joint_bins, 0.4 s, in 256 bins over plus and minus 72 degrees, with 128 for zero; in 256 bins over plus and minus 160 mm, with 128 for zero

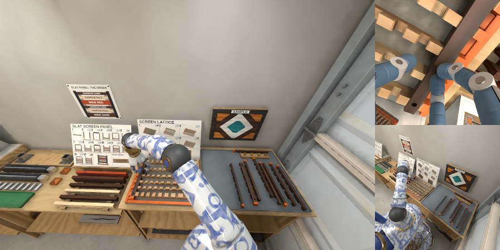R joints -38 59 22 57 -20 67 -32, 470 458 68, 0 0 -100, 0 100 0, 19, tips 0 -36 147, 8 4 147, -7 4 147. Torso joints 509. Base. Camera 27 155 748, 80 3 -60, 4 -100 0

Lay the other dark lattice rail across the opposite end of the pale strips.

128 129 128 128 128 126 128 33 128 128 128 128 128 128 128 128 128 128 128 128 128
